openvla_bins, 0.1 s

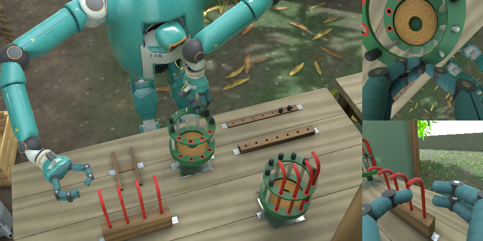R -282 202 1220, 79 51 -35, -61 61 -50, 26, tips 0 -22 130, 12 21 130, -12 21 130. L 54 -49 1420, 7 67 74, -77 -43 47, 7, tips 0 12 145, 12 -12 146, -12 -12 146. Base. Camera 1273, -4 -65 -76

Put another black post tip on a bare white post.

128 128 128 128 128 128 52 128 128 128 128 128 128 128 128 128 128 129 128 128 128 128 27 128 129 128 128 127 128 128 127 128 128 128 128
